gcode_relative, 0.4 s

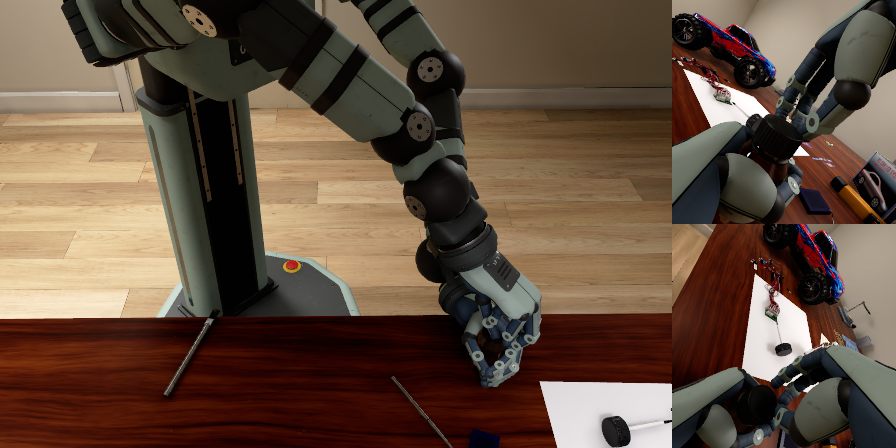R 650 -96 88, 2 0 -100, 98 18 2, 7, tips 4 35 99, 19 59 106, 3 50 104, -8 36 47. L 661 -125 42, 43 -90 -9, -90 -43 -1, 0, tips 13 -34 98, 17 -39 102, 4 -34 99, -10 -37 99. Camera 844 -569 659, -54 54 -65, 71 70 -1

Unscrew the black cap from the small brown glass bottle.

T1 G91 G1 X0.2 Y0.3 Z-0.1 A0.0 B0.0 C0.0 S56.4
T1 M100 (thumb) 8.9 -23.1 -0.9
T1 M100 (index) 1.2 9.9 -0.5
T1 M100 (middle) 1.9 17.0 1.2
T1 M100 (ring) 0.0 -1.5 4.7
T2 G91 G1 X0.0 Y0.1 Z0.0
T2 M100 (ring) -0.5 -1.1 1.0
